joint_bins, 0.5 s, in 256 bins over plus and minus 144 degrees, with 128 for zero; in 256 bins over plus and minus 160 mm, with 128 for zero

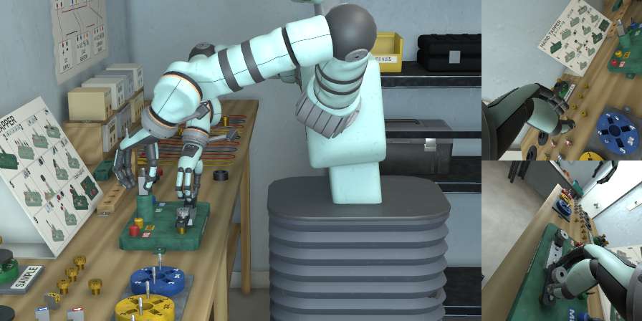R joints 91 43 -90 123 70 -53 59, 358 34 67, 0 -2 -100, 36 93 -2, 33, tips 12 17 105, 20 62 106, 5 62 106. L joints 38 129 -47 114 148 -39 -17, 397 451 217, 0 0 -100, -94 34 0, 19, tips 13 -23 105, 20 -55 105, 5 -55 105. Torso joints 255. Base. Camera 134 1800 617, 6 -96 -26, -100 -6 -1

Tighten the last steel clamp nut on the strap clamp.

125 123 134 111 179 119 50 105 128 128 128 128 128 128 128 128 128 128 128 128 128 128 128 128 61 128 128 128 128 128 128 128 128 128 128 128 128 128
